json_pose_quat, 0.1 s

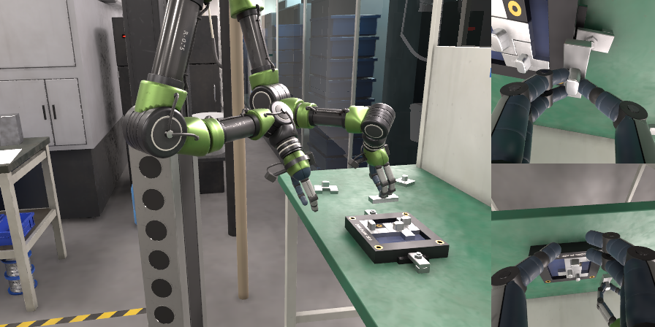R 303 -90 133, 32 19 -93, -36 93 7, 29, tips 0 -23 145, 12 23 147, -12 22 146. L 514 91 104, 28 0 -96, -33 94 -10, 8, tips 0 13 144, 12 -12 146, -12 -12 146. Base. Camera 310 -1100 549, -17 94 -29, 99 17 -2
{"right": {"position": [0.303, -0.090, 0.133], "rotation": [0.177, -0.174, 0.966, 0.067], "gripper": 0.029, "thumb": [0.000, -0.023, 0.145], "index": [0.012, 0.023, 0.147], "middle": [-0.012, 0.022, 0.146]}, "left": {"position": [0.514, 0.091, 0.104], "rotation": [0.141, -0.172, 0.975, -0.026], "gripper": 0.008, "thumb": [0.000, 0.013, 0.144], "index": [0.012, -0.012, 0.146], "middle": [-0.012, -0.012, 0.146]}, "base": [0.000, 0.000, 0.000]}

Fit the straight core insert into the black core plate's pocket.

{"right": {"gripper": 0.028, "thumb": [0.000, -0.022, 0.145]}, "left": {"position": [0.510, 0.036, 0.099], "rotation": [0.138, -0.147, 0.979, -0.035], "gripper": 0.000, "thumb": [0.000, -0.013, 0.130], "index": [0.012, 0.013, 0.133], "middle": [-0.012, 0.011, 0.134]}}
